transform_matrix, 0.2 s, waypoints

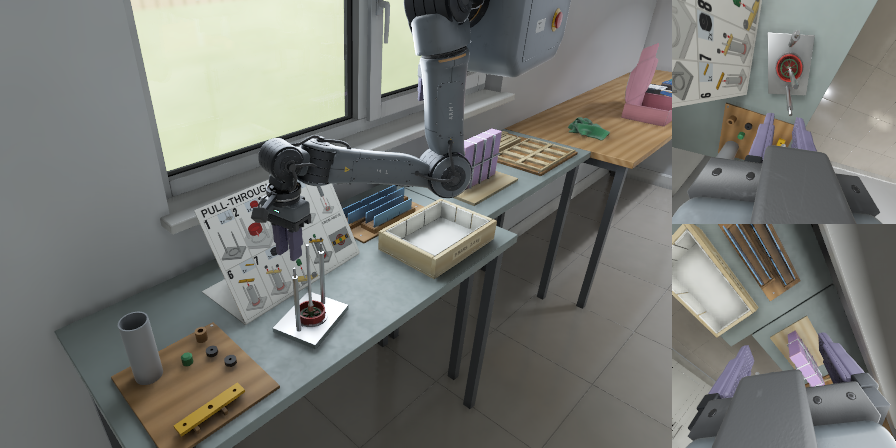R 289 -224 354, 0 0 -100, 86 -50 0, 94. L 193 533 228, -1 0 -100, -100 -3 1, 28. Base. Camera -438 1136 799, 55 -66 -51, -78 -63 -2
right matrix: 0.504 0.864 0.003 0.289 0.864 -0.504 0.000 -0.224 0.002 0.002 -1.000 0.354; gripper: 0.094
left matrix: 0.033 -0.999 -0.006 0.193 -0.999 -0.033 -0.003 0.533 0.003 0.006 -1.000 0.228; gripper: 0.028
base: 0.000 0.000 0.000

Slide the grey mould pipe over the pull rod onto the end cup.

right matrix: 0.504 0.864 0.003 0.289 0.864 -0.504 0.000 -0.224 0.001 0.002 -1.000 0.354
left matrix: 0.163 -0.987 -0.003 0.195 -0.987 -0.163 0.005 0.592 -0.005 0.002 -1.000 0.228; gripper: 0.068
